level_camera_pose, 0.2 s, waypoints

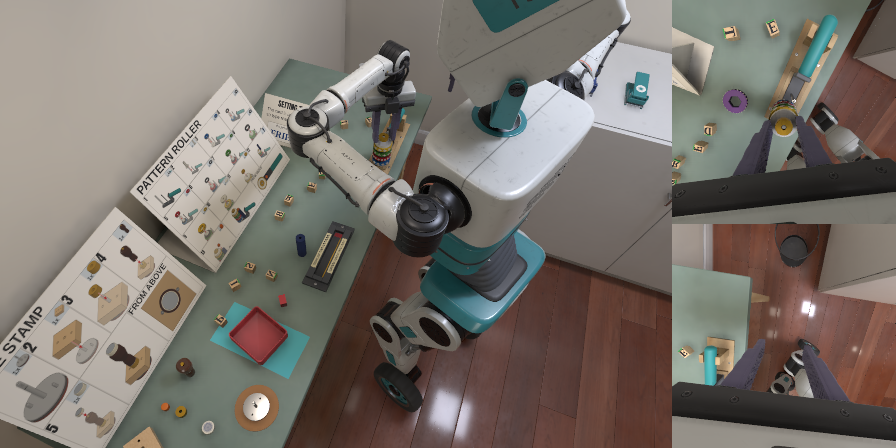R 379 891 1068, 0 100 0, 93 0 -37, 62. L 138 923 911, 0 100 0, 98 0 19, 39. Base. Camera 1859, 0 83 55, 100 0 0
R595723517500600500593500463062 L534731478500600500598500519039 B500500500

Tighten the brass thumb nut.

L535731478500600500586500551000
